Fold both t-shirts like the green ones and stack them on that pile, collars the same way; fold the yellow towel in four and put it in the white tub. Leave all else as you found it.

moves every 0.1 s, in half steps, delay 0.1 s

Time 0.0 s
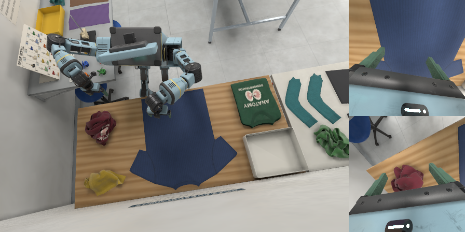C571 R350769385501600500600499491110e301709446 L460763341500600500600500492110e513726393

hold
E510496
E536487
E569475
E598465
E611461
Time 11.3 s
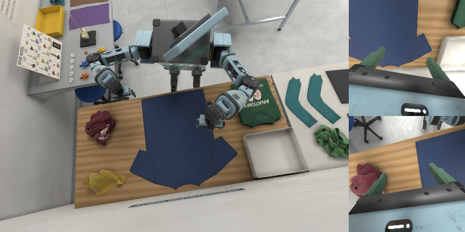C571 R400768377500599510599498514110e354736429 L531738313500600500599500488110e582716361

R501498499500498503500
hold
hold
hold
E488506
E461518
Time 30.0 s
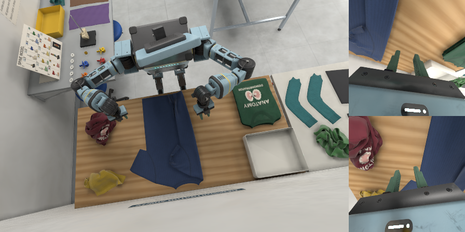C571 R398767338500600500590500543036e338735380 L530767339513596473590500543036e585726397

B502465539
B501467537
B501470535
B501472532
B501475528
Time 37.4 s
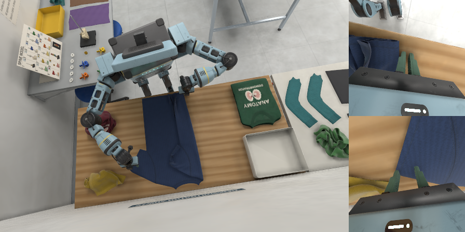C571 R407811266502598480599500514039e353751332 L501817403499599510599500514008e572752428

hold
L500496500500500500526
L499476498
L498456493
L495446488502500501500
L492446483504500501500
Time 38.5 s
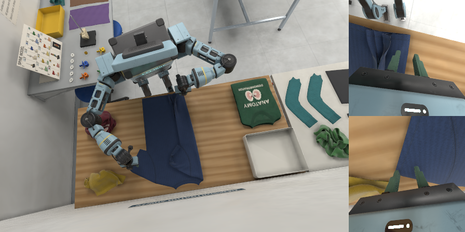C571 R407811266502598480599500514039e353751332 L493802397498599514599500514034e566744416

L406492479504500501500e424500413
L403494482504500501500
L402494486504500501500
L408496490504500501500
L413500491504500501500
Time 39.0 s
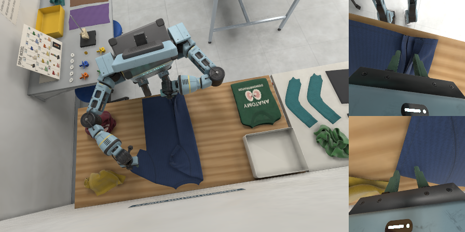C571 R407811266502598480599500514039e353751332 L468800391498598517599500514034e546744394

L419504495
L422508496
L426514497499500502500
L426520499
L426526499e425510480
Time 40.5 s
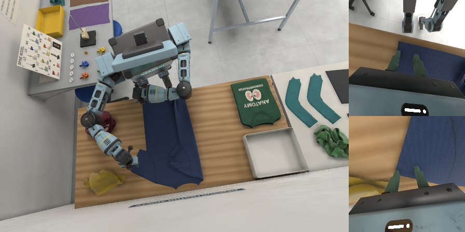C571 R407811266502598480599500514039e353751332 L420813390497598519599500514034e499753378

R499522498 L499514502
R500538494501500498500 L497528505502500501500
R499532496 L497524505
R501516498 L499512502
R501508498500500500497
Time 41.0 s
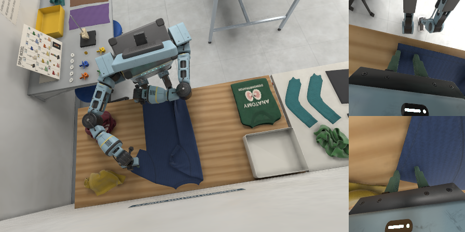C571 R407817265503598481599499514039e354754332 L420817391497598520599500514034e498756379

L500506500
hold
hold
L500504500
R500506500
R500506500500500500503
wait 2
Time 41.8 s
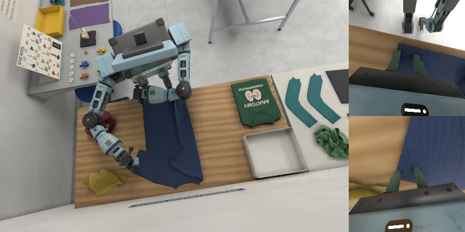C571 R407817265503598481599499514038e354754332 L420817391497598520599500514034e498756379

R498508499500500500497
hold
hold
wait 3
R502508501499500502490 L502504501500500500490
R506508502499500502490 L506504502500500500490
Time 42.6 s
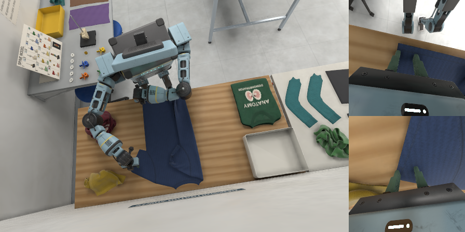C571 R407817265504598480599499514036e354754332 L420817391497598520599500514034e498756379

R508508502500500500490 L508504500502500501490
R510508503502500501490 L508504500502500501490
R510508503502500501490 L508506500500500500490
R510508503500500500492 L508506500500500500493
R510508501500500500494 L510504501500500500494
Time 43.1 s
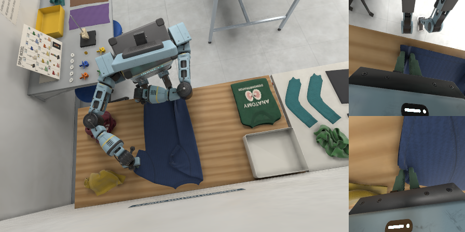C571 R409817266503598480599500514012e356754332 L421817392497598520599500514013e500756379

R510508501 L510504501
R510508503 L510506501
hold
hold
L502504499
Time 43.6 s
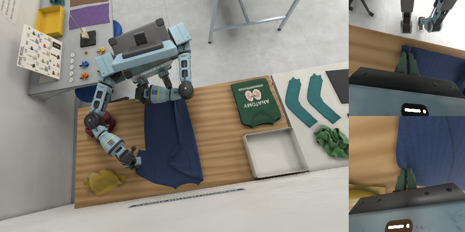C571 R411817266503598480599500514004e357754332 L423817392497598519599501514006e502756379

hold
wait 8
R504488501500500500500 L502498501
R508464502498500499500 L504490501
R514438502494500498500 L506478500
R520426503492500498500 L508472502500498500500
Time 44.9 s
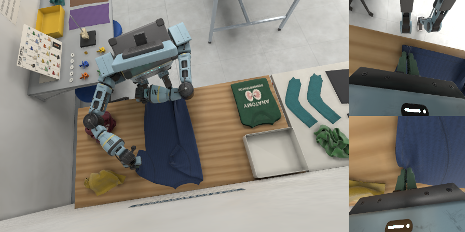C571 R412811266503598479599500514004e356753332 L424815392497598520599500514006e502755379

R529424506492500498500 L510472503
R540426506492500498500 L514472502501500502500
R550432507492500498500 L516474500501500504500
R560440508492500498500e532470490 L520478503499500504500
R566446509492500498500 L522480504499500504500
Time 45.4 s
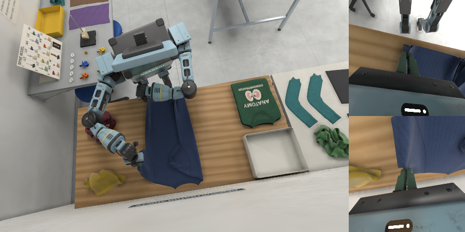C571 R423792268505596471599499514004e358746330 L427808392495598520599502514006e506752379

R570452510492500498500 L522482504500500506500
R574462511492500498500 L524486502500500506500
R576470510492500498500 L526488503500500506500
R580478511493500496500 L526490505498500506500
R582484512493500496500e561488496 L526494505498500506500
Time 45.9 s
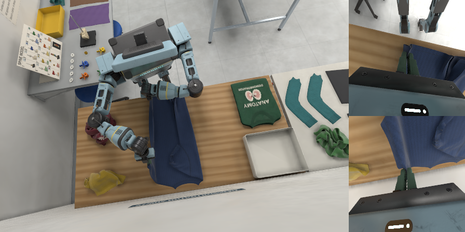C571 R442781270507593465599498514004e371741328 L434803393489598519599508514006e515751380

R584494512492500498500e565490499 L526498503500500508500
R584500512492500498500e566496501 L528500503499500510500
R584510512493500496500e565504503 L528504505499500510500
R582514512491500495500e562506506 L526506505499500510500
R577524512493500496500 L526508503499500510500
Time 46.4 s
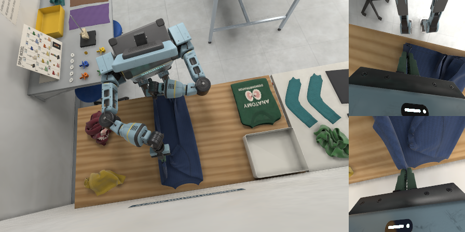C571 R465781273510591459599496514004e389739327 L441803394481597518598516514005e527753384

R575532512493500496500 L524510502497500512500
R572542511491500495500 L524516502497500512500
R568552510491500495500 L522518504499500512500
R558558507491500494500 L520520503498500514500
R550566507491500494500 L516524502498500516500
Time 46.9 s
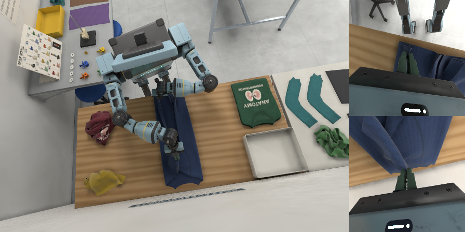C571 R485792276513587452599494514004e406745331 L447807395470594516595528514005e539758391

R538572506491500494500e532534513 L512526501497500518500
R528572505493500494500 L508526500497500518500
R516560502493500496500 L506522502498500514500
R508544502495500497500 L504516501499500510500
R502520499
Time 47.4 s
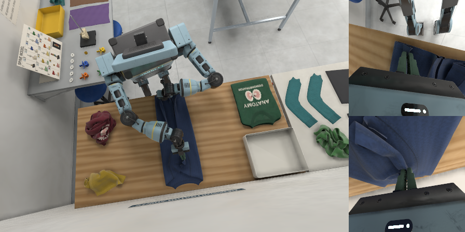C571 R493809278516583446599490514004e413754335 L450813396457589514590542513005e549766401

R500506500
R500500500 L498500499
hold
hold
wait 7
R500500500500500500522 L500500500500500500517
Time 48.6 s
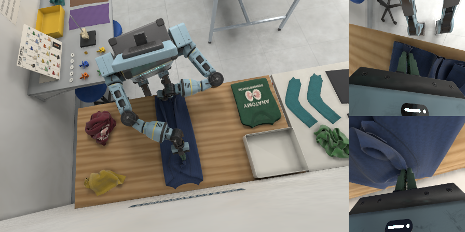C571 R493811278517582446598489514004e413756335 L450814396456588514589543513005e550767403

hold
hold
hold
R499496502 L502496499
R498478506499502502500 L515482500499500498500e510478501
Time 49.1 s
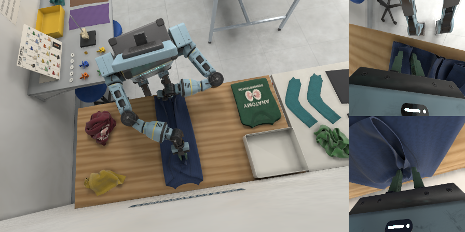C571 R493811277517582446598489514026e413756335 L450814396456588514589543513022e550767403

R497456512 L527464501499502496500e518462501
R494438523 L539448502501502490500
R483432531e469462483 L545446504502500484500
R471436530501500502500 L547466504501500482500
R460450526501500504500 L548492505499500481500
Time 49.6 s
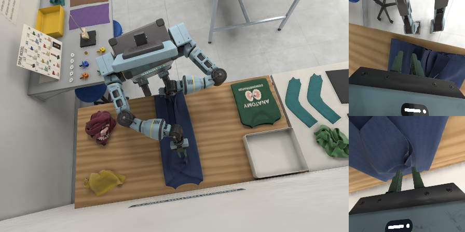C571 R491799282516582445599490513026e409750332 L458804396462591514592536513022e554757403

R448460525503500505500 L550504505498498483500
R436460524503500505500 L550502505498498483500
R423464523502500507500 L550502507500500484500
R413468522e423478488 L549502509501500482500
R407472523503500505500e415478492 L547504509499500481500
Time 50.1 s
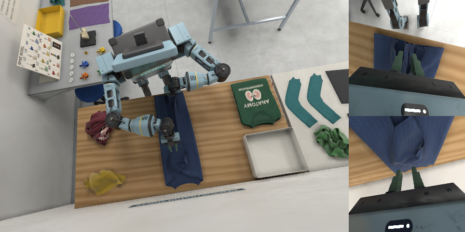C571 R476786289512583446599494514026e393744328 L471803397477597513597521513022e559751407

R403474524502500507500e412482497 L545502508498500483500
R403474524502500507500e417486502 L542502507498500483500
R405478522503502505500e419486507 L537504508498500483500
R410478519503502505500 L531504506498498485500
R414482520505500505500 L527508507499498489500
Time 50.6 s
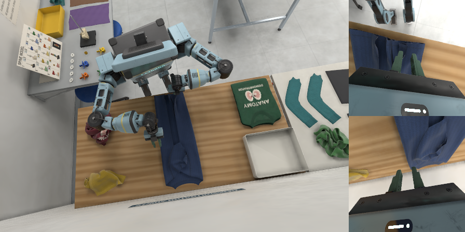C571 R451779296508585447599499514026e370739328 L483804400493599512599505513022e562747410

R416482521505500503500 L523518506
R416482521506500502500 L521528506499502498500
R416484521 L517538505
R421486518504500501500 L514542504498500499500
R438492514506500502500 L510536503
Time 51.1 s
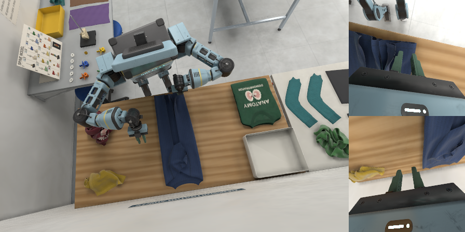C571 R427774302507587450599500514026e348738334 L490810401498599511599500513022e565749414

R458496509 L506524502
R479498503 L502512501
hold
hold
hold
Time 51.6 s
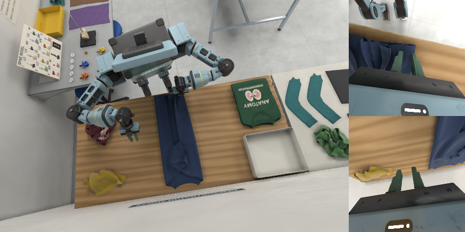C571 R417772304507588452599500514026e339738338 L491815402498599510599500514022e566753416

hold
L496504501
L494510500
L496510501
hold
L499504502
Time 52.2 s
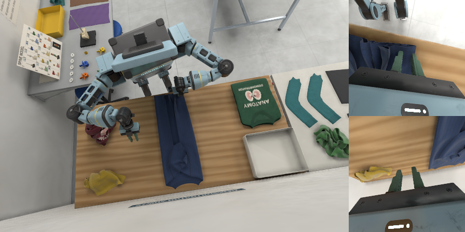C571 R417772304506588453599500514026e339738338 L490816402498599510599500514022e565754416

hold
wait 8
L506504502
L512504501
L516504502
L516504502
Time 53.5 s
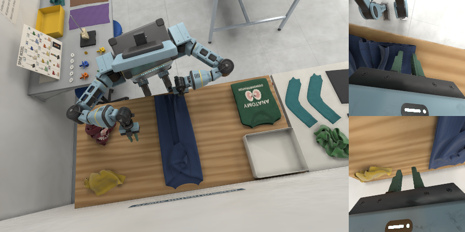C571 R417772304506588453599500514026e339738338 L491816402498600510599501514023e566754417

L516504500
L516504500
L516504500
L516504502
L518504503
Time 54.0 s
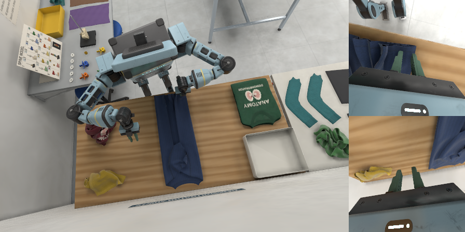C571 R417772304506588452599500514026e339738338 L495816402498599510599501513023e569753421

L518504501
L516504500
L515504500
L510504501
hold
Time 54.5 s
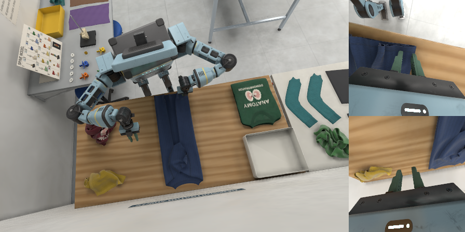C571 R417772304506588452599500514026e339738338 L498816402498599510599501513023e571752425

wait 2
L502502501501498498500
L504484499
L505464497499500498500
L508446492497500497500
L512436487492498498500
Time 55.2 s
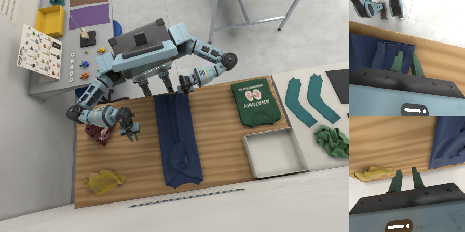C571 R417772304506588453599500514026e339738338 L499813402499600509599500514022e571750426

L518436480488498497500
L526440474486500498500
L534442468484500498500
L538444465482500497500
L546448461482500497500e512470540
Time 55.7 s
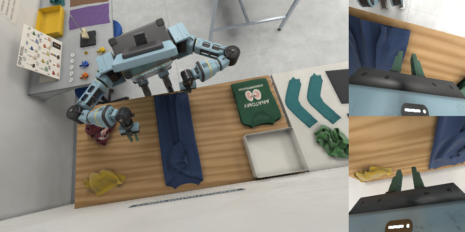C571 R417772304506588452599500514026e339738338 L505796396501600498599500515022e574740431

Re500492500 L554450454482500497500e511474544
L560454448482500497500e509482542
L565460443482500497500
L572466439482500497500
L577470438483500495500
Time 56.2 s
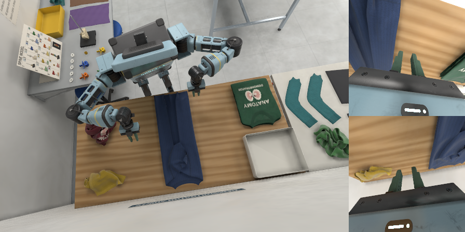C571 R417772304506588452599500514026e339737338 L520783383503598481599500515022e577735442

L563478449486500496500
L545488464490500497500
L524496481
hold
hold
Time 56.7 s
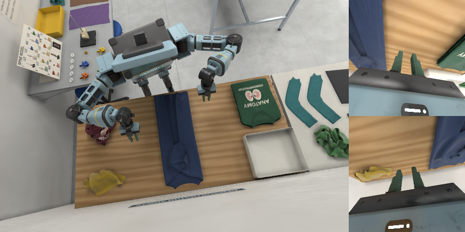C571 R417772304506588453599500514026e339737338 L535778371505596471599499515022e578735448

hold
B502502497
B507507490
L501500498 B514514480
B521521470
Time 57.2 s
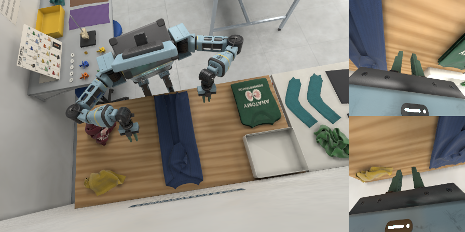C571 R416772303506588452599500512026e339737339 L535778368505595471599499513022e580735445

L505502497500500502500 B526527462
B530530456
B532531454
B531531455
B528528459
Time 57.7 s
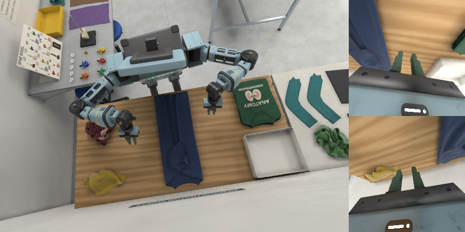C571 R414772299498588452600500497026e342737346 L541778344500595470600500497022e596735416

B524524465
B518518473
B511511483
hold
hold
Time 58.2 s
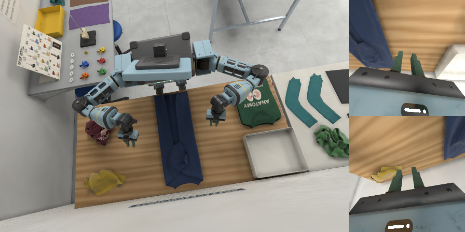C571 R412772295493588453599501486026e346737350 L543778328496596471599500487022e606735390

B500500500
E507498
E523492
E536488
E534488
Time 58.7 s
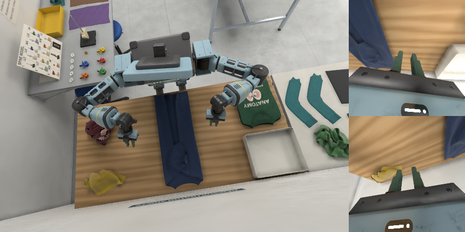C571 R412772295493588453599500486026e346737351 L543778328496595470599500487022e606735390

hold
hold
hold
hold
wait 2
R504502499500500500506 L499500496500500500510
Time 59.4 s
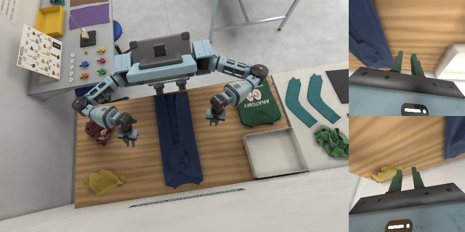C571 R412772296493588453599500486026e346737350 L543778328497595470599500487022e606735390

R523506493500498500500 L488504480498498500500
R545512484500494500500 L475508460496494499500
R566522472502490500500 L462514436496490501500
R581528464502488500500 L456518422494488501500
R584530457500488500500 L455520415492488499500
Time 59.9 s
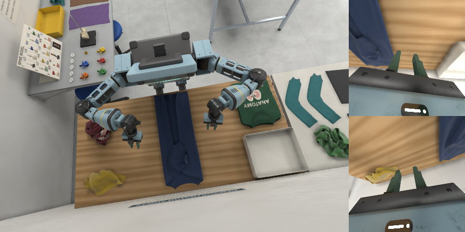C571 R421775292495588453600501490032e352738344 L538779320498595468600500491032e602736381

R580532456500486500500e564508458 L457522416490488499500e446504432
R577532454500486498500 L458526418490488501500e447506441
R573532451500488498500 L463526416492488501500e449512447
R567536448500488500500 L469528417492488501500e450516453
R562538446500486500500 L473530416490488501500e449516457
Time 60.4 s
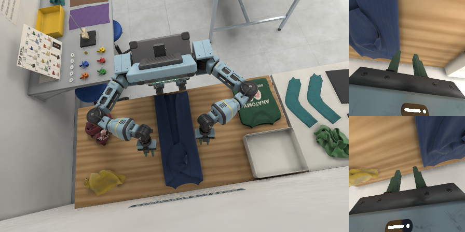C571 R442784280501589454600500502032e370741333 L527786297502592461600499503032e587738364

R557538447500486500500 L479534416490488501500e447518459
R554538445500488500500 L483534417492488501500
R548538442498490498500 L489532418494490501500
R542542439498494498500 L493536418494494499500
R539544435 L493540418
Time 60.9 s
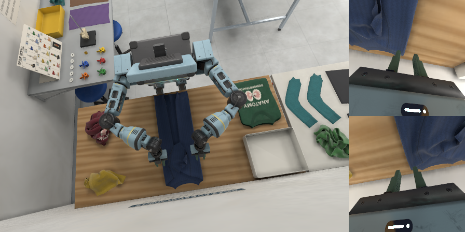C571 R458794265506589454599500513032e387746327 L521795274506590456599500513032e573744353

R535544430498498500500 L494546421496500499500
R530544429 L496546425e433522475
R523542430 L495546429e426520478
R516536440 L496538441496500499500
R510530453498500500500 L498532455
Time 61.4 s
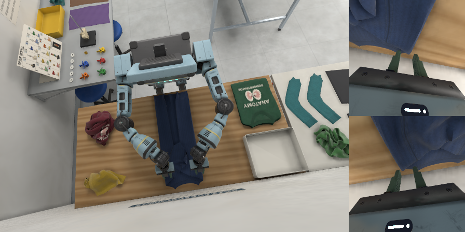C571 R467807246507588454599500515032e408752326 L519806253507588454599500514032e554750345

R506514471 L500516472
hold
R498500498
hold
hold
